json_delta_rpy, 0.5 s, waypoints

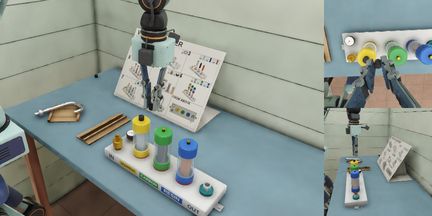R 363 -332 1074, 0 0 -100, 22 -98 0, 15. Base. Camera -163 -768 1471, 68 52 -52, 63 -78 4

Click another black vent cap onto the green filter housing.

{"arm": {"position": {"x": -8.1, "y": -52.0, "z": -27.9}, "rotation": {"roll": -0.3, "pitch": 0.1, "yaw": 2.2}, "grip": 0.06}, "base": {"forward": 0.2, "left": 0.0, "turn_left": 0.0}}
